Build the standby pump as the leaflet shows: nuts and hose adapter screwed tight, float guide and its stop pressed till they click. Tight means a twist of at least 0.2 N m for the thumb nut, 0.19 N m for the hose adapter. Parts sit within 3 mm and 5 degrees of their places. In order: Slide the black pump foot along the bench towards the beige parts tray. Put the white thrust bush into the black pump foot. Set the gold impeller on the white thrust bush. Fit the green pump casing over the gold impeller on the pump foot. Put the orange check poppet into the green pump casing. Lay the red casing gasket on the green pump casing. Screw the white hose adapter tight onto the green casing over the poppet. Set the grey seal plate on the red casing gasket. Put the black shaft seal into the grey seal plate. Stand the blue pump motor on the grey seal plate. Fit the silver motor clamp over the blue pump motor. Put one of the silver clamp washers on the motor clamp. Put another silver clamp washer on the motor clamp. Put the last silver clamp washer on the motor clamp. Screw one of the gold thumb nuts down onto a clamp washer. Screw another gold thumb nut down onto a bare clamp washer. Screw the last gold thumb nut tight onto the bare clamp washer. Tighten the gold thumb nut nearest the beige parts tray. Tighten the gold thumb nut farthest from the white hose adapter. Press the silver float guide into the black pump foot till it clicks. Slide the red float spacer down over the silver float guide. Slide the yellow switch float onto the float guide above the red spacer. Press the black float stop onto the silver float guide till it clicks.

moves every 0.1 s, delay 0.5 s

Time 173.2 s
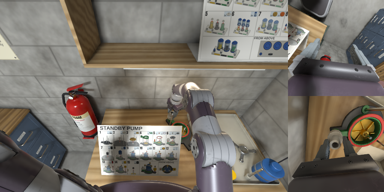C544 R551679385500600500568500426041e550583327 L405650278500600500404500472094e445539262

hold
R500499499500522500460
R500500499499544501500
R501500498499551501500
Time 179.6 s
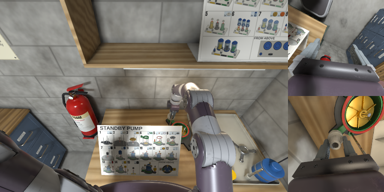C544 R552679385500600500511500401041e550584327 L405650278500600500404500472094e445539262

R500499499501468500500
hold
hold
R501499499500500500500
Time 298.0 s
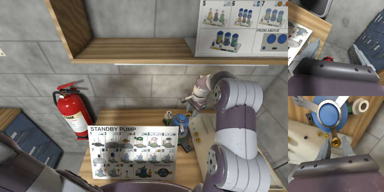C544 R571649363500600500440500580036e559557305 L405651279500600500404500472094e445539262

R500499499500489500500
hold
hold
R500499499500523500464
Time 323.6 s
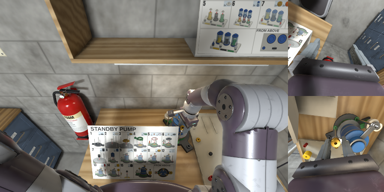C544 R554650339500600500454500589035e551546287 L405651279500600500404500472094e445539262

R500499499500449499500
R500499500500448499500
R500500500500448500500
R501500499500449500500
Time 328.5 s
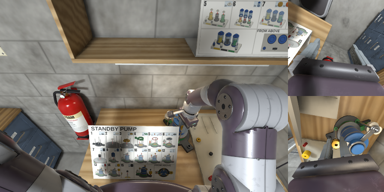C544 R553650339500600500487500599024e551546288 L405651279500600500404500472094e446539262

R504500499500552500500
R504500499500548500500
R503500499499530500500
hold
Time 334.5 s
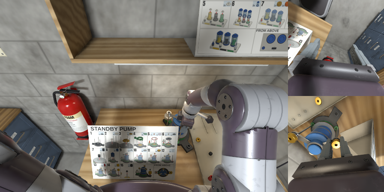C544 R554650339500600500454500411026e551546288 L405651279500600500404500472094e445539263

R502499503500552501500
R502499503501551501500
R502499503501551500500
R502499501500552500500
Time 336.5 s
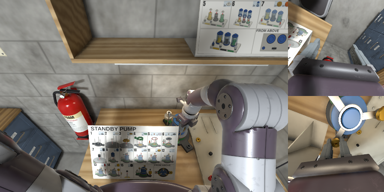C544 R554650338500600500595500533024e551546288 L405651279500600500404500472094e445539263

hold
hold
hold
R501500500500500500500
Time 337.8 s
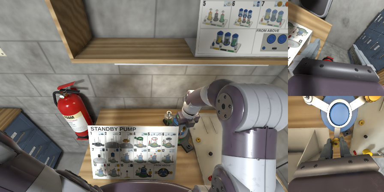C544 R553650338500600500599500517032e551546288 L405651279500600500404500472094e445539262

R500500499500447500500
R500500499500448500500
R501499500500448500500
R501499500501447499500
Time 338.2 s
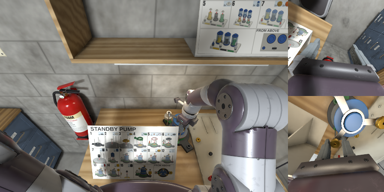C544 R554650339501600500564500577035e550546288 L405651279500600500404500472094e445539262

R500500499501447499500
R500500499500448499500
R500499500500448499500
R501499500500447500500
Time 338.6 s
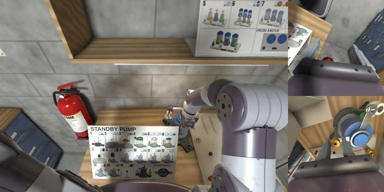C544 R554650339500600500490500600035e551546288 L405651279500600500404500472094e445539262

R501499499500447500500
R500500499500448499500
R500500499500448499500
R500499500500447499500
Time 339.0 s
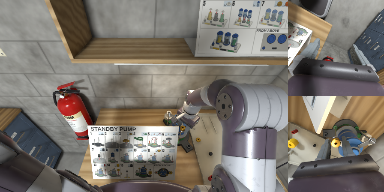C544 R554650339501600501422500562035e551546288 L405651279500600500404500472094e445539262

R501499500500451499500
R501500499500470500500
R500500499500490500500
hold
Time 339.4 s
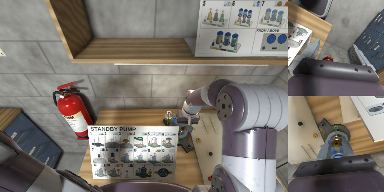C544 R554650339500600500401500488035e551546288 L405651279500600500404500472094e445539262

R500499500500500500500
hold
R501500499
R501500499500504500465
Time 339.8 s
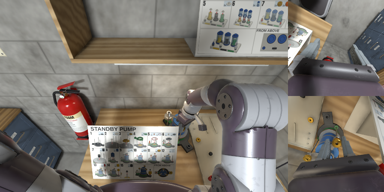C544 R554650339500600500417500444035e551546288 L405651279500600500404500472094e445539262

R501499499500522500500
R502499501501542500500
R502499501500551500500
R502499501500553501500
R502499501500553501500
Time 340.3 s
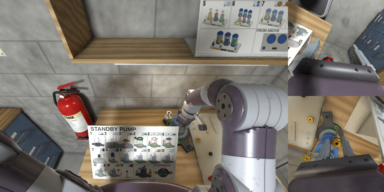C544 R554650339500600500417500445035e551546288 L405651279500600500404500472094e445539262

R502499501500553500500
R502499501500553500500
R502499501501553500500
R502499501501553501500
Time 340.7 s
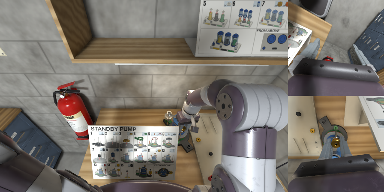C544 R554650339500600500400500502026e551546288 L405651279500600500404500472094e445539262

R502499501500553501500
R502499501500553501500
R502499501500553500500
R502499501500553500500
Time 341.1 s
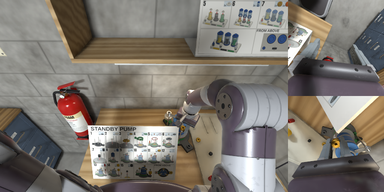C544 R554650339500600500432501573026e551546288 L405651279500600500404500472094e445539262

R502499501500553500500
R502499501500553500500
R502499501500553500500
R502499501500553500500
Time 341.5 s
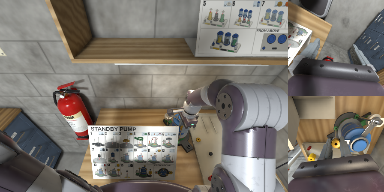C544 R554650339500600500504500600026e551546288 L405651279500600500404500472094e445539262

R502499501500549501500
R502499501500531501500
hold
R502499501501502500500
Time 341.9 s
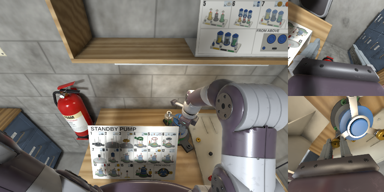C544 R554650339500600500574500567026e551546288 L405651279500600500404500472094e445539262

hold
hold
R501500500500500500500
hold
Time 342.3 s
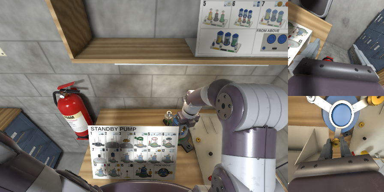C544 R554650339500600500599500517026e551546288 L405651279500600500404500472094e445539262

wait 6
R501500500500500500512
hold
hold
R500494500
R501487500
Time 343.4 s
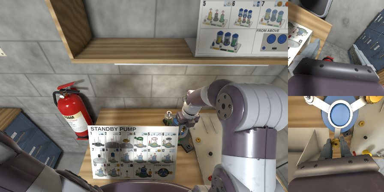C544 R553650338500600500599500517026e551546288 L405651279500600500404500472094e445539262

R504484500
R509485501500498500500
R518488502500489500500
R529491503500478499500
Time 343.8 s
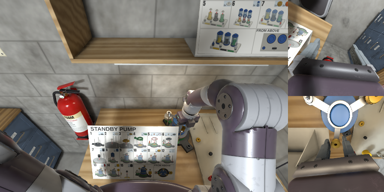C544 R553650338500600500599500517038e550546287 L405651279500600500404500472094e445539262

R533498504500470499500
R531506503500466499500
R527512503500465499500
R523516503500465499500
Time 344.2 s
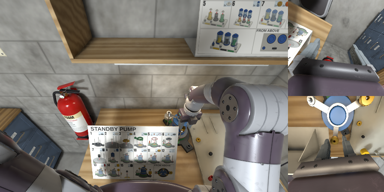C544 R556644339500600500598500520038e552544285 L405651279500600500404500472094e445539262

R519518502500464499500
R517519502501464499500
R515520501501464499500
R513521500500465499500
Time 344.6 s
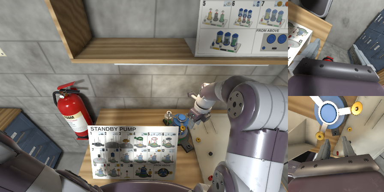C544 R569644341500600500579500561038e557546288 L405651279500600500404500472094e445539262

R512522501500465499500
R512523501500464499500
R511525500500464499500
R511527501501465499500
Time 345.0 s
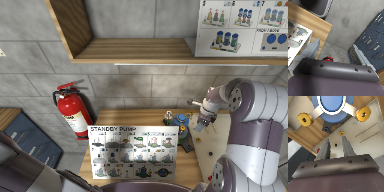C544 R577652342500600500536500593038e561550293 L405651279500600500404500472094e445539262

R510531501501467500500
R510533500500470500500
R509530500500478499500
R506522500501490499500
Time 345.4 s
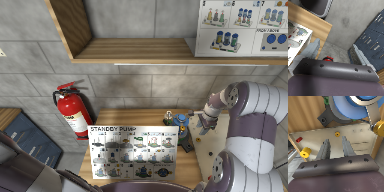C544 R582662342500600499483501599038e566555299 L405651279500600500404500472094e445539262

R503512500
R501504499
hold
R499499499500500500500
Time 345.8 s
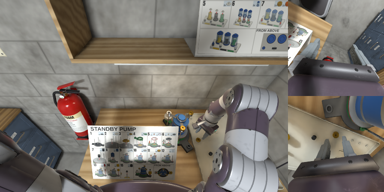C544 R587676342500600499440500580038e571564306 L405651279500600500404500472094e445539262

hold
R499503500
R498508500
R498514500
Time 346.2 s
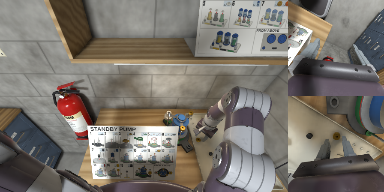C544 R588681343500600500436500577038e572566307 L405651279500600500404500472094e445539262

R499517500
R499517500
R500514499
R500508499
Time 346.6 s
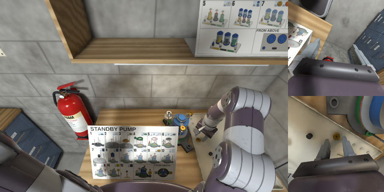C544 R587682343500600500436500577038e572567309 L405651279500600500404500472094e445539262

R500502499
hold
R500500499500500500462
hold
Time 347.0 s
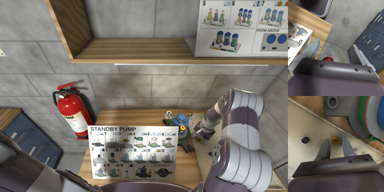C544 R587690343500600500436500577038e573572312 L405651279500600500404500472094e445539262

hold
hold
hold
hold
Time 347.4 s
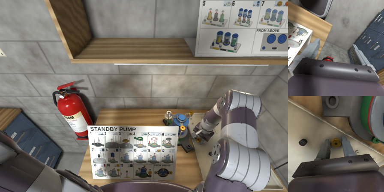C544 R587691343500600500436500577038e573573312 L405651279500600500404500472094e445539262

R499490499
R496480499500498500500
R491468500500490500500
R485459500500480500500
R482456499500471500500
R481458499499465500500
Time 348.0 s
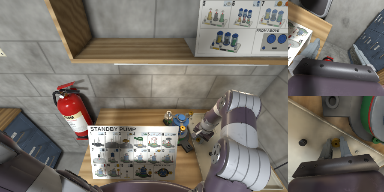C544 R587691343500600500436500577026e573572311 L405651279500600500404500472094e445539262

R482461499499463500500
R483465499499463500500
R482468498499463500500
R481470498500462500500
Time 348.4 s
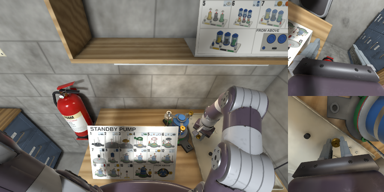C544 R582676343501600501422500562026e566561304 L405651279500600500404500472094e445539262

R480471497500462500500
R479473497499463500500
R477475499499463500500
R475477501500463501500
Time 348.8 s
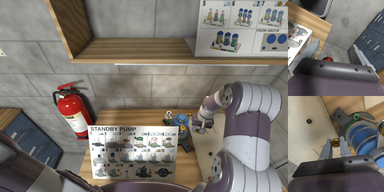C544 R575660343501600500401501512026e560552296 L405651279500600500404500472094e445539262

R471482506500463501500
R468487512500463500500
R468494521500463500500
R469501528500464501500
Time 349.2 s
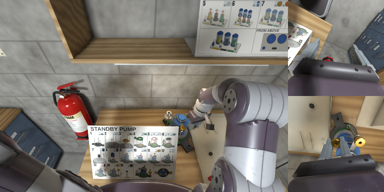C544 R566649342501600500409501458026e555546289 L405651279500600500404500472094e445539262

R471507534500469501500
R474510536500475500500
R481509528501486500500
R488506518501495501500
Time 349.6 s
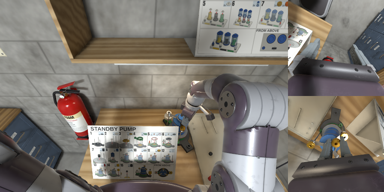C544 R554642346501600500445501416026e550546290 L405651279500600500404500472094e445539262

R495502508
R499500502
R501499500501500500500
hold
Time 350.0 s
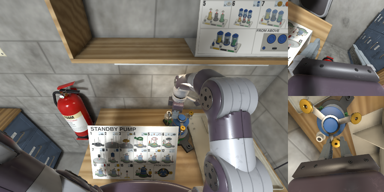C544 R542645360501600499484499401026e545553302 L405651278500600500404500472094e445539262

hold
R501501499
R503503500
R503504500
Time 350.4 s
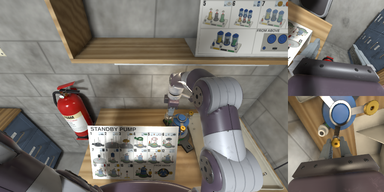C544 R540646364500600500486500401026e545554304 L405651279500600500404500472094e445539262

R501504499
R500504499
R501506499
hold
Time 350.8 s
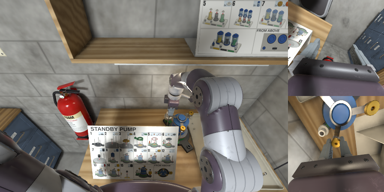C544 R541647364500600500486500401026e545554305 L405651279500600500404500472094e445539262

R501499500
R502499499
hold
hold
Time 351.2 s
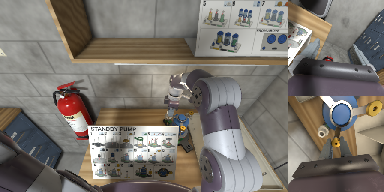C544 R541648364500600500486500401026e545555306 L405651279500600500404500472094e445539262

hold
hold
R502499499500521500500
R502500499500543500500
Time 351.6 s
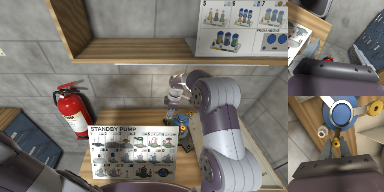C544 R541648364500600500486500401026e545555305 L405651279500600500404500472094e445539262

R502500499500551500500
R502500499500552501500
R502500500500552501500
R502500500500552501500
R502500500500552501500
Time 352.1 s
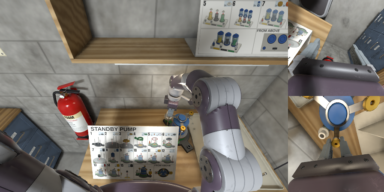C544 R541648364501600500456500410026e545555305 L405651279500600500404500472094e445539262

R503500500499552501500
R503500500499552501500
R503500500500552500500
R503500500500552500500
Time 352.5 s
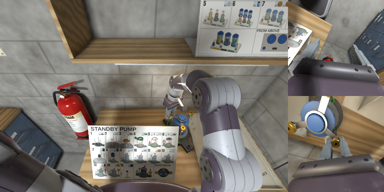C544 R541649364500600500406501466026e545555305 L405651279500600500404500472094e445539262

R503500500500552501500
R503500500500552501500
R504500500500552500500
R503500499500552500500
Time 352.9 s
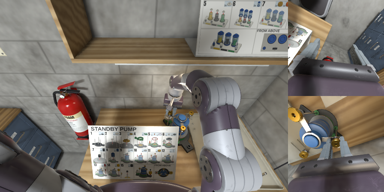C544 R541649364500600500409501542026e546555305 L405651279500600500404500472094e446539262

R502500498500552500500
R502500499500552500500
R502500499500552500500
R502500499500551501500
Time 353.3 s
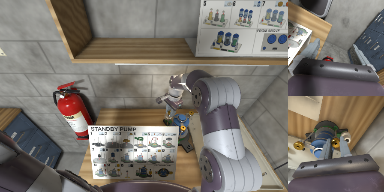C544 R541649364500600500465500594025e545555305 L405651279500600500404500472094e445539262

R502500500500551501500
R502500500500552500500
R502500500500549500500
R502500500500531500500
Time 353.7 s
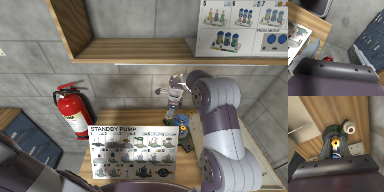C544 R541649364501600500541500591024e545555305 L405651279500600500404500472094e445539262

hold
hold
hold
R501499500
